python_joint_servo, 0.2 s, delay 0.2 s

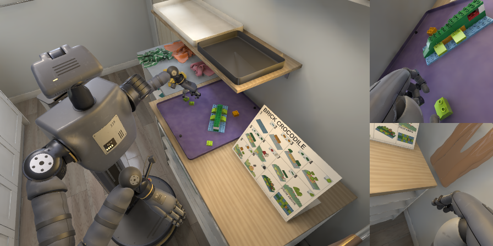R joints 64 36 -72 136 -141 101 -103, 420 -75 172, 0 0 -100, 99 15 0, 96, tips 15 -12 123, 21 106 124, 4 106 125, -13 107 122, -28 104 102. L joints -44 13 80 110 69 -75 -35, 100 613 48, 1 0 -100, -91 -40 -1, 26, tips 17 -18 106, 16 -75 108, 6 -44 74, -10 -40 66, -22 -39 60. Torso joints 720. Base. Camera 676 -265 976, -40 54 -74, 85 53 -7
right.servo_j([1.120, 0.631, -1.253, 2.373, -2.457, 1.758, -1.799])
right.gripper.move(0.096)
right.move_thumb(0.015, -0.012, 0.123)
right.move_index(0.021, 0.106, 0.124)
right.move_middle(0.004, 0.106, 0.125)
right.move_ring(-0.013, 0.107, 0.122)
right.move_little(-0.028, 0.104, 0.102)
left.servo_j([-0.759, 0.225, 1.395, 1.926, 1.198, -1.314, -0.607])
left.gripper.move(0.026)
left.move_thumb(0.017, -0.018, 0.106)
left.move_index(0.016, -0.075, 0.108)
left.move_middle(0.006, -0.044, 0.074)
left.move_ring(-0.010, -0.040, 0.066)
left.move_little(-0.022, -0.039, 0.060)
torso.move(0.720)
base.move(0.000, 0.000, 0.000)

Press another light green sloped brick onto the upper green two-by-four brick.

left.servo_j([-0.737, 0.202, 1.359, 1.894, 1.171, -1.273, -0.640])
left.move_thumb(0.017, -0.019, 0.105)
left.move_ring(-0.010, -0.040, 0.065)
left.move_little(-0.021, -0.039, 0.060)
